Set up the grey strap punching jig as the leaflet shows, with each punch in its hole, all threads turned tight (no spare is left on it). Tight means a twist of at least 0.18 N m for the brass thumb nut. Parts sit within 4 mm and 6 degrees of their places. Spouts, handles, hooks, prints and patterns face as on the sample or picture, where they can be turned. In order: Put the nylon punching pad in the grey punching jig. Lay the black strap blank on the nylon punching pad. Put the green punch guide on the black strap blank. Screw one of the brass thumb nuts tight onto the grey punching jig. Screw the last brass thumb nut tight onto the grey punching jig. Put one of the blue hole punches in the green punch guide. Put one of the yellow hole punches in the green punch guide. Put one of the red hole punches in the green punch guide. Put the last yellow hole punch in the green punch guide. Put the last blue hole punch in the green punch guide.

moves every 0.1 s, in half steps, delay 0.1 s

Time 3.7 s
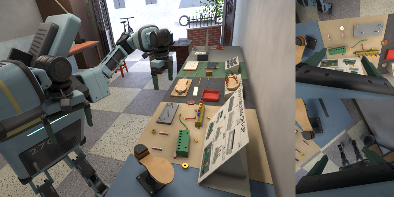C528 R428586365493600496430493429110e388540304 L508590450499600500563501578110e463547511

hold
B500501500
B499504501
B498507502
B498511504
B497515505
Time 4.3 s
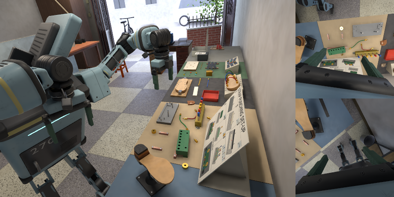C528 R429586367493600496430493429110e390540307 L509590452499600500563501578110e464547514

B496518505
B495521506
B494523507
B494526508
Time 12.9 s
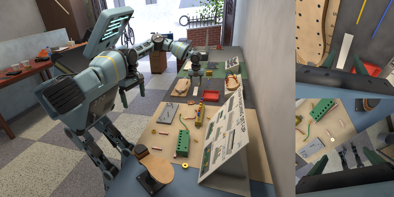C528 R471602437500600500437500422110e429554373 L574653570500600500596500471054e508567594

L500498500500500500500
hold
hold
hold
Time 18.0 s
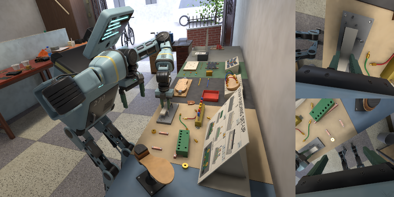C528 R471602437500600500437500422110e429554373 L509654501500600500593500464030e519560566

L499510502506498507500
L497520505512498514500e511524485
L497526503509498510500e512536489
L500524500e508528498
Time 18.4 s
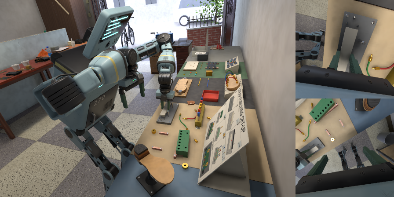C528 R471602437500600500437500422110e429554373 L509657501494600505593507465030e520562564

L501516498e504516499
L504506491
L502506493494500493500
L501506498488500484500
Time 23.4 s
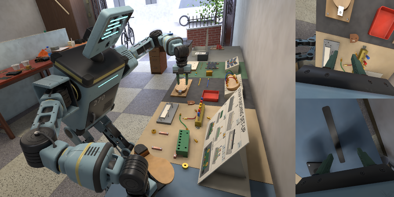C528 R481657333500600500438500422075e410589357 L541625522500600500594500465043e508558590

R532534480
R521534486
R511528493
R504520499
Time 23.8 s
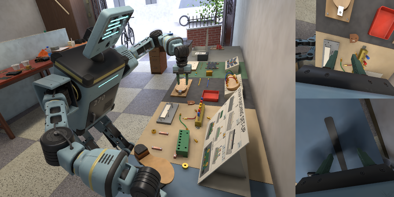C528 R487664330500600501438500422075e418593360 L541625522500600500594500465043e508558590

hold
R500502500
hold
R500502500500500500460
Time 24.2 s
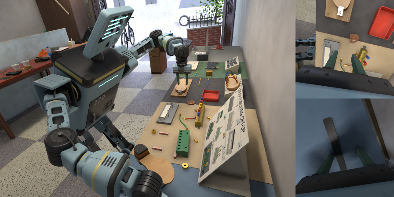C528 R487666330500600500438500422075e418594361 L541625522500600500594500465043e508558590

R500502500500500500460
R500500500500500500460
R502500501500500500467
hold
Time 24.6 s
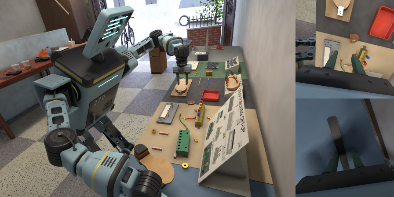C528 R487666330500600500438500422024e418594361 L541625522500600500594500465043e508558590

hold
R500500500500500500497
hold
R500500500500500500497
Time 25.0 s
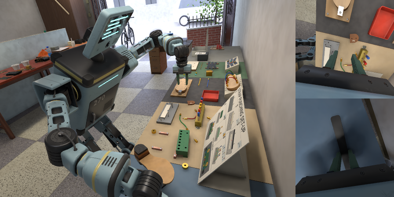C528 R487666330500600500438500422023e418594361 L541625522500600500594500465043e508558590

R500500500500500500497
hold
R500496500
R498478500
R498454500500504500500
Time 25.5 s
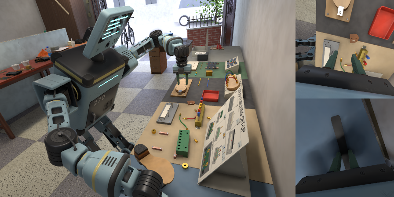C528 R487664330500600500438500422022e418593360 L541625522500600500594500465043e508558590

R500426500500510500500
R500406498500514500500
R498396500502516500500
R499394502502518500500
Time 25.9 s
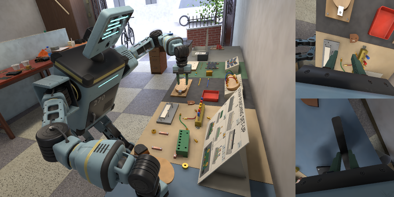C528 R487648329500600500432500427022e416587359 L541625522500600500594500465043e508558590

R500394510500520500500
R503400522500522500500e500446502
R508418549500522502500e497458503
R513440577500522502500e495470503
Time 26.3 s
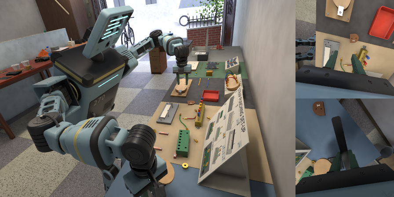C528 R488625333501600500421501439022e415576359 L541625522500600500594500465043e508558590

R515468595500520500500
R517482603500520500500
R515494603502518501500
R518494605502518500500
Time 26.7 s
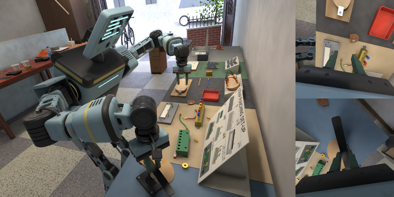C528 R491618357500600500412500453022e414571359 L541625522500600500594500465043e508559590

R518492607502518500500
R518492607502518500500
R518494605500518500500e532484519
R518494605500518500500e534482522
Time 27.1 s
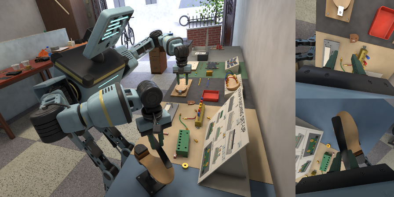C528 R495617380501600500406500466022e420569363 L541625522500600500594500465043e508559590

R516496605502518501500e542486527
R517504603502520501500
R517528593500522500500
R513556577502524500500
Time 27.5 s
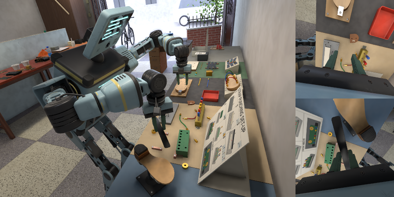C528 R499617400500600500402500479022e427567367 L541625522500600500594500465043e508559590

R507582546502522500500
R505592519500520500500
R503578503500514500500
R500554500502510500500
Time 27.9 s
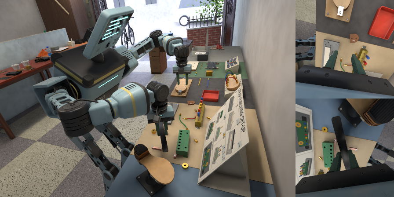C528 R500635409500600500400500495022e433574370 L541625522500600500594500465043e508559590

R500528500
R500508500
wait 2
B500501500
B500505501
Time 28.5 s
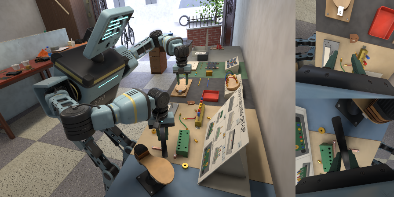C528 R500640409500600501400500498022e434578370 L541625522500600500594500465043e508559590

B500509503
B500514504
B499518505
B499522506
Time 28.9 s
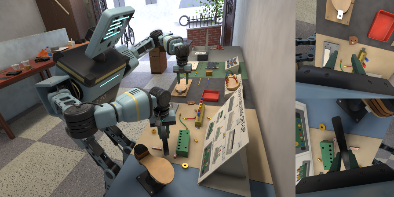C528 R502640413500600501400500497022e436578373 L543625526500600500594500466043e509559594

B499526508
B499529509
B500532509
B500534509
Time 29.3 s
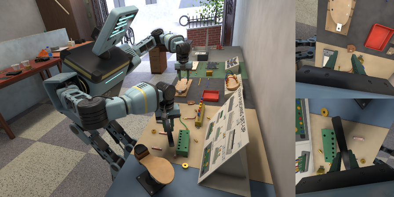C528 R509640426500600501400500495022e444578384 L547625539500600500595500468043e511559606

B499535510
B499536511
B499537511
B499537510
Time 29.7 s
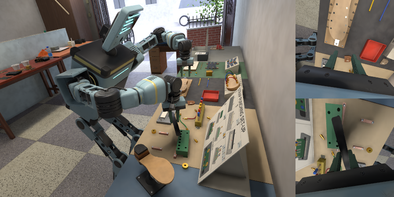C528 R519640445500600501400500491022e457578404 L553625560500600500596500471043e516559629

B499535509
B499534510
B499532509
B499529508
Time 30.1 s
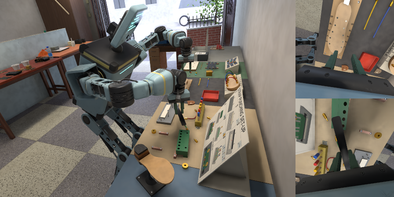C528 R527640461500600501401500488022e464578416 L558625577500600500597500474043e518559642

B499526507
B499522507
B500518506
B500514504
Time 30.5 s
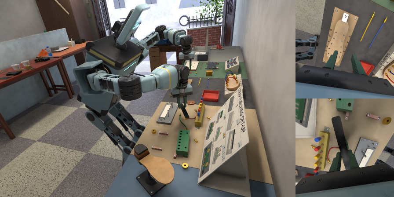C528 R533640475500600500401500486022e471578428 L561625591500600500597500476043e520559655

B500509502
B500504501
hold
hold
